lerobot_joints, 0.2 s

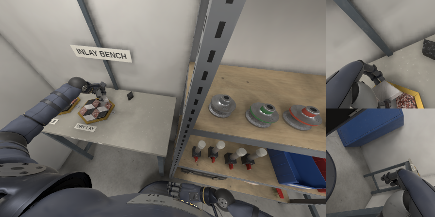R joints -7 49 -62 113 -109 23 82, 189 -60 708, 34 34 -88, -38 90 20, 96, tips 15 -12 123, 21 106 124, 4 106 125, -13 107 122, -28 104 102. L joints 23 61 -24 86 46 -56 31, 568 505 886, 1 0 -100, -95 -31 -1, 37, tips 15 -20 124, 23 -72 125, 6 -72 125, -10 -43 56, -22 -41 51. Torso joints 736. Base. Camera 124 15 1441, 61 12 -79, 20 -98 0
{"right_j1.pos": -6.6, "right_j2.pos": 49.2, "right_j3.pos": -61.8, "right_j4.pos": 113.0, "right_j5.pos": -109.4, "right_j6.pos": 22.5, "right_j7.pos": 82.2, "right_grip.pos": 100, "right_thumb_x.pos": 15.0, "right_thumb_y.pos": -12.0, "right_thumb_z.pos": 123.1, "right_index_x.pos": 21.1, "right_index_y.pos": 105.7, "right_index_z.pos": 124.2, "right_middle_x.pos": 4.0, "right_middle_y.pos": 106.3, "right_middle_z.pos": 125.3, "right_ring_x.pos": -12.5, "right_ring_y.pos": 106.7, "right_ring_z.pos": 121.6, "right_little_x.pos": -28.1, "right_little_y.pos": 104.4, "right_little_z.pos": 102.2, "left_j1.pos": 22.9, "left_j2.pos": 61.4, "left_j3.pos": -24.2, "left_j4.pos": 85.9, "left_j5.pos": 45.5, "left_j6.pos": -55.9, "left_j7.pos": 31.4, "left_grip.pos": 39, "left_thumb_x.pos": 15.4, "left_thumb_y.pos": -19.9, "left_thumb_z.pos": 124.0, "left_index_x.pos": 23.3, "left_index_y.pos": -72.4, "left_index_z.pos": 124.9, "left_middle_x.pos": 6.3, "left_middle_y.pos": -72.3, "left_middle_z.pos": 125.0, "left_ring_x.pos": -10.3, "left_ring_y.pos": -42.6, "left_ring_z.pos": 55.8, "left_little_x.pos": -21.8, "left_little_y.pos": -41.5, "left_little_z.pos": 50.6, "t1.pos": 735.9, "forward.pos": 0.0, "left.pos": 0.0, "turn_left.pos": 0.0}

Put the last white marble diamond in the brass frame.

{"right_j1.pos": -6.6, "right_j2.pos": 49.3, "right_j3.pos": -61.8, "right_j4.pos": 113.0, "right_j5.pos": -109.3, "right_j6.pos": 22.5, "right_j7.pos": 82.1, "right_grip.pos": 100, "right_thumb_x.pos": 14.9, "right_thumb_y.pos": -12.0, "right_thumb_z.pos": 123.1, "right_index_x.pos": 21.1, "right_index_y.pos": 105.6, "right_index_z.pos": 124.3, "right_middle_x.pos": 3.9, "right_middle_y.pos": 106.3, "right_middle_z.pos": 125.3, "right_ring_x.pos": -12.6, "right_ring_y.pos": 106.7, "right_ring_z.pos": 121.6, "right_little_x.pos": -28.1, "right_little_y.pos": 104.3, "right_little_z.pos": 102.2, "left_j1.pos": 25.4, "left_j2.pos": 58.7, "left_j3.pos": -24.1, "left_j4.pos": 81.7, "left_j5.pos": 39.7, "left_j6.pos": -58.8, "left_j7.pos": 37.4, "left_grip.pos": 24, "left_thumb_x.pos": 16.3, "left_thumb_y.pos": -35.8, "left_thumb_z.pos": 121.0, "left_index_x.pos": 22.7, "left_index_y.pos": -65.3, "left_index_z.pos": 123.6, "left_middle_x.pos": 5.6, "left_middle_y.pos": -65.2, "left_middle_z.pos": 122.8, "left_ring_x.pos": -10.1, "left_ring_y.pos": -42.1, "left_ring_z.pos": 56.0, "left_little_x.pos": -21.1, "left_little_y.pos": -40.6, "left_little_z.pos": 51.1, "t1.pos": 736.0, "forward.pos": 0.0, "left.pos": 0.1, "turn_left.pos": 0.0}
